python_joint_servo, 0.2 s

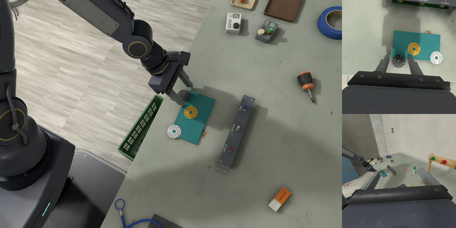R joints -9 -3 -5 135 93 46 43, 383 -38 337, 48 86 -15, 88 -48 3, 110. L joints -84 -31 -134 114 -32 12 148, 345 512 25, 48 2 -87, 6 -100 1, 54. Torso joints 495. Camera 516 232 677, -25 29 -93, 88 46 -9
right.servo_j([-0.156, -0.046, -0.086, 2.354, 1.614, 0.810, 0.747])
right.gripper.move(0.110)
left.servo_j([-1.472, -0.533, -2.338, 1.996, -0.562, 0.207, 2.576])
left.gripper.move(0.054)
torso.move(0.495)

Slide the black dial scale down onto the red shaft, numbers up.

left.servo_j([-1.507, -0.535, -2.382, 2.004, -0.576, 0.171, 2.588])
